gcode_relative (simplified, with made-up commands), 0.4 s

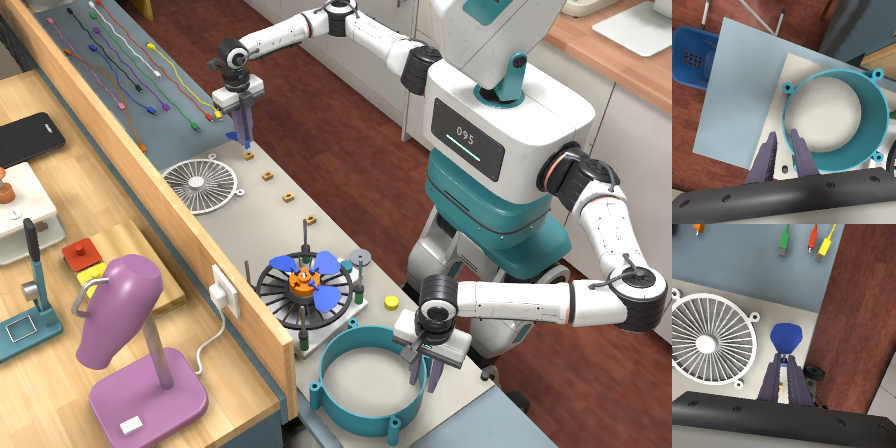R 355 -581 85, -1 4 -100, -100 -8 1, 12. L 466 279 119, 0 0 -100, 47 -88 0, 26. Base. Camera 1011 739 1272, -41 -56 -72, -81 58 1

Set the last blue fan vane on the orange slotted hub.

T1 G91 G1 X25.6 Y71.0 Z49.0 A-0.4 B-0.3 C15.3 S0.2
